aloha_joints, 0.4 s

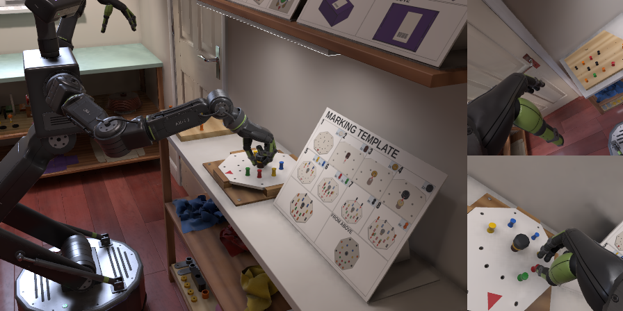R joints 60 74 -38 66 76 -67 -6, 523 -613 83, 7 -2 -100, 99 -14 7, 12, tips 15 33 124, 25 59 125, 6 60 125, -10 40 65, -21 39 59. L joints 147 50 -79 118 114 -106 73, 289 173 343, 0 0 -100, -100 0 0, 96, tips 15 12 123, 21 -106 124, 4 -106 125, -13 -107 122, -28 -104 102. Torso joints 325. Base. Camera -26 -1737 685, 35 84 -42, 92 -38 0
[2.558, 0.881, -1.378, 2.067, 1.995, -1.856, 1.269, 1.00, 0.015, 0.012, 0.123, 0.021, -0.106, 0.124, 0.004, -0.106, 0.125, -0.013, -0.107, 0.122, -0.028, -0.104, 0.102, 1.055, 1.290, -0.660, 1.160, 1.330, -1.165, -0.108, 0.12, 0.015, 0.033, 0.124, 0.025, 0.059, 0.125, 0.006, 0.060, 0.125, -0.010, 0.040, 0.065, -0.021, 0.039, 0.059, 0.325, 0.000, 0.000, 0.000]

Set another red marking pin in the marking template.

[2.558, 0.882, -1.378, 2.067, 1.994, -1.856, 1.269, 1.00, 0.015, 0.012, 0.123, 0.021, -0.106, 0.124, 0.004, -0.106, 0.125, -0.013, -0.107, 0.122, -0.028, -0.104, 0.102, 0.991, 1.365, -0.649, 1.493, 1.337, -1.194, 0.108, 0.23, 0.015, 0.028, 0.125, 0.024, 0.066, 0.125, 0.006, 0.065, 0.125, -0.010, 0.040, 0.066, -0.021, 0.039, 0.059, 0.325, 0.000, 0.000, -0.001]
